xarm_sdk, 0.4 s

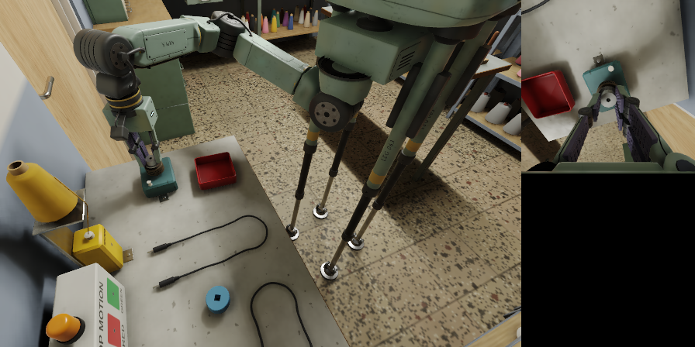R 668 -200 97, 0 0 -100, 79 -61 0, 23. Base. Camera 751 319 530, -43 -51 -74, -77 64 1
arm.set_servo_cartesian([668.2, -199.6, 97.2, -180.0, 0.1, 52.3])
arm.set_gripper_position(165)
base.move(0.0, 0.0, 0.0)

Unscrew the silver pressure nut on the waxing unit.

arm.set_servo_cartesian([669.2, -199.2, 97.8, -180.1, 0.2, 104.5])
arm.set_gripper_position(89)
base.move(0.1, 0.0, 0.0)
